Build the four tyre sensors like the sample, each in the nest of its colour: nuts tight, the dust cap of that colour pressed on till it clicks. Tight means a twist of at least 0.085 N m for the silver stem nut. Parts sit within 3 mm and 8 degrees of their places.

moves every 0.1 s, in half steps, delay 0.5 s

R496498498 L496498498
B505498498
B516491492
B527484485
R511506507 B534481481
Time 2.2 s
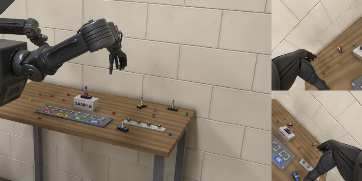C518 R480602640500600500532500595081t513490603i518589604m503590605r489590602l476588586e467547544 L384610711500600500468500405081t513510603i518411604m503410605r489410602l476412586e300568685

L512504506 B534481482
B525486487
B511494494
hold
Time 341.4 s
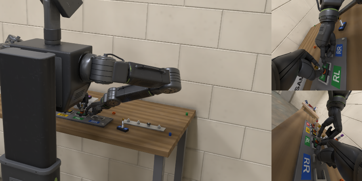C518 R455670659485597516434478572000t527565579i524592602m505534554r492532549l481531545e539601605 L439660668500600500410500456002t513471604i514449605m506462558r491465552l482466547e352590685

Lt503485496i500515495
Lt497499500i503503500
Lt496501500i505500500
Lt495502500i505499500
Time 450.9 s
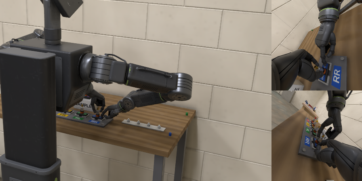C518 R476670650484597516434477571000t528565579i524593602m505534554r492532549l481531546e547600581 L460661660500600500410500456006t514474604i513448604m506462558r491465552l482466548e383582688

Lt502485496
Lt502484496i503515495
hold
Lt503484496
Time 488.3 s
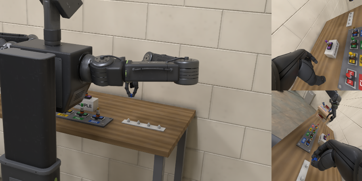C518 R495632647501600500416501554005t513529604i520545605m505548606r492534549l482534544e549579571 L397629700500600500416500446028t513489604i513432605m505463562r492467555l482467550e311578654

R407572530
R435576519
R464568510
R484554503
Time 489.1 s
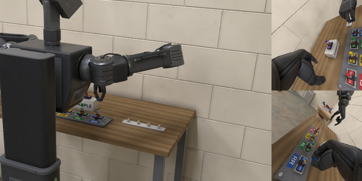C518 R461647660500600500415501553005t513529604i520545605m505548606r492534549l482534544e539577609 L397629700500600500416500446028t513489604i513432605m505463562r492467555l482467550e311578654

hold
hold
R500504494
R500508494
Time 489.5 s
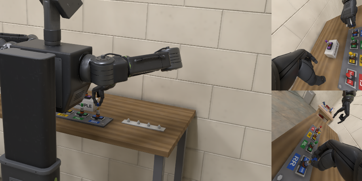C518 R460651660500600500415500553005t513529604i520545605m505548606r492534549l482534544e538580611 L397629700500600500416500446028t513489604i513432605m505463562r492467555l482467550e311578654

R500512494
R500514494
R502514496t501507498m500494497r500501499
R500512497t501505499i499498499m500496498r500501500
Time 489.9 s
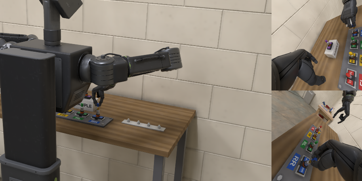C518 R460652660500600500415500553005t513529604i520545605m505548606r492534549l482534544e538580611 L397629700500600500416500446028t513489604i513432605m505463562r492467555l482467550e311578654

R500508497t500502500i500499500m500499500
Rt499500500i500501500m500501500r500499500
R500502497t500499500i500501500m500502500r500499500
Rt500498500i500502500m500502500
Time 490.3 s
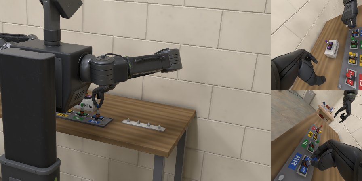C518 R460654660500600500415500553005t513529604i520545605m505548605r492535548l482534544e538582611 L397629700500600500416500446028t513489604i513432605m505463562r492467555l482467550e311578654

Rt500498500i500503500m500503500
Rt500495500i500508500m500506500r500500501l500500501
Rt500495500i500510500m500506500r500499503l500499503
Rt500497500
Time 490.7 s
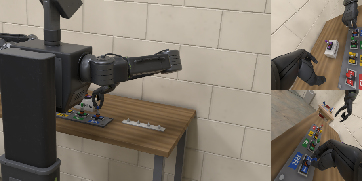C518 R460655660500600500415500553007t513528605i520546606m506549606r492535548l482534544e538582611 L397629700500600500416500446028t513489604i513432605m505463562r492467555l482467550e311578654

Ri500504500l501498503
Rr500500502l501499503
hold
R500498497r500500502
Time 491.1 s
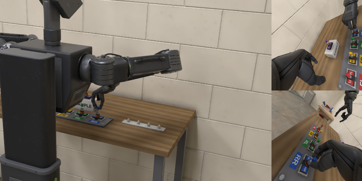C518 R460655660500600500415500553015t512524605i520551606m506554605r492534549l482534544e538583611 L397629700500600500416500446028t513489604i513432605m505463562r492467555l482467550e311578654

R502490499r500500502l500500501
R503484500l500500501
R501478502r500500502l500500501
R498478501
R491482505
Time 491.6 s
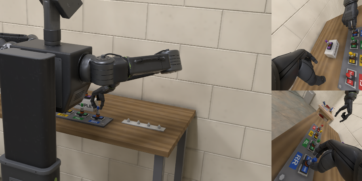C518 R460655660500600500415500553022t513522605i520557606m506557606r492533553l482533549e538583611 L397629700500600500416500446028t513489604i513432605m505463562r492467555l482467550e311578654

R485486510e486488520
R481492514
R481498514
R487502509
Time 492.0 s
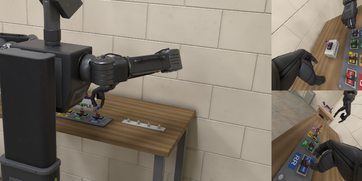C518 R460652660500600500415500553022t513522605i520557606m506557606r492533555l482532550e538581610 L397629700500600500416500446028t513489604i513432605m505463562r492467555l482467550e311578654

R494506502
R499506498500500500500
R500508497
R500508497
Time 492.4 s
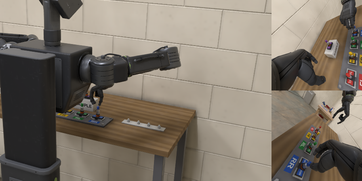C518 R458651662500600500415500553022t513522605i520557606m506557606r492533555l482533550e537580613 L397629700500600500416500446028t513489604i513432605m505463562r492467555l482467550e311578654

R500510497
R502512499
R502512499t500499500
R502512499
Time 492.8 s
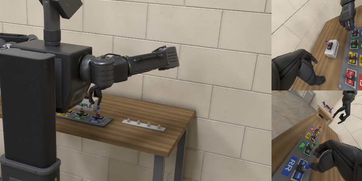C518 R457652663500600500415500553022t513522605i520557606m506557606r492533555l482533550e536580615 L397629700500600500416500446028t513489604i513432605m505463562r492467555l482467550e311578654

hold
hold
R503494497t500497500i500503500m500503500
R505474496501504502500t500490500i500508500m500508500
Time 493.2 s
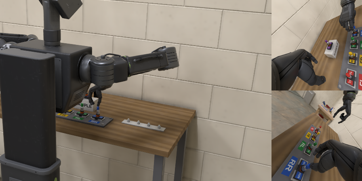C518 R457652663500600500415500553022t513522604i520557606m506557606r492533555l482533550e535580615 L397629700500600500416500446028t513489604i513432605m505463562r492467555l482467550e311578654

R515440495501516502500t500485500i500510500m500510500
R529412491501526502500t500490500
R557404483500536500500t500497500e533450429
R584410478500540500500e539458405
R608428472500542500500e542474384
R623446470500544500500e542490368
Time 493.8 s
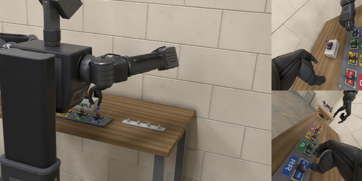C518 R457651663500600500416501555033t513517604i520562606m506562606r492533555l482533550e536579614 L397629700500600500416500446028t513489604i513432605m505463562r492467555l482467550e311578654

R634462468500544500500
R638474467499544498500
R638484467499544498500
R638492467499544498500
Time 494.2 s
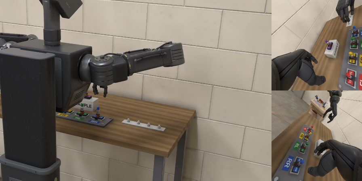C518 R465637661500600500427500568044t513510604i520567606m506567606r492533555l482533550e541573604 L397629700500600500416500446028t513489604i513432605m505463562r492467555l482467550e311578654

R634498468499542498500
R623500470499540498500
R599500477499532498500
R572500482499524498500
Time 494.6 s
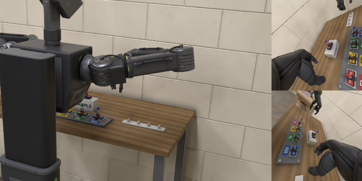C518 R486630657500600501446499584044t513511604i520567606m506567606r492533555l482533550e547573582 L397629700500600500416500446028t513489604i513432605m505463562r492467555l482467550e311578654

R543502489
hold
hold
hold
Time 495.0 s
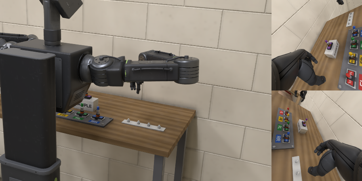C518 R510629652500600500470500595044t513511604i520567606m506567606r492533555l482533550e548580561 L397629700500600500416500446028t513489604i513432605m505463562r492467555l482467550e311578654

hold
hold
hold
R497498497
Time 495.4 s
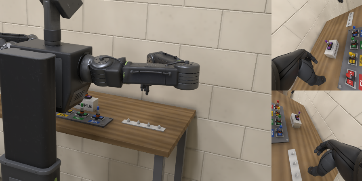C518 R517629651500600500477500597044t513511604i520567606m506567606r492533555l482533550e547582558 L397629700500600500416500446028t513489604i513432605m505463562r492467555l482467550e311578654

R496498498
hold
hold
hold
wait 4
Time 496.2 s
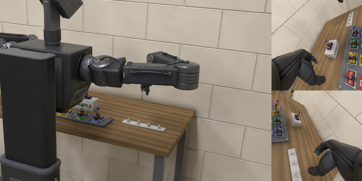C518 R517629651500600500478500597044t513511604i520567606m506567606r492533555l482533550e547582558 L397629700500600500416500446028t513489604i513432605m505463562r492467555l482467550e311578654

hold
hold
hold
hold
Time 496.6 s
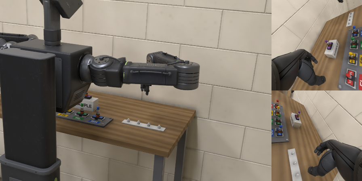C518 R517629651500600500478501597044t513511604i520567606m506567606r492533555l482533550e547582558 L397629700500600500416500446028t513489604i513432605m505463562r492467555l482467550e311578654

hold
hold
hold
hold
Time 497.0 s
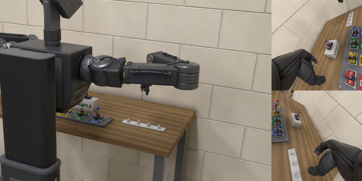C518 R517629651500600500478501597044t513511604i520567606m506567606r492533555l482533550e547582558 L397629700500600500416500446028t513489604i513432605m505463562r492467555l482467550e311578654

done
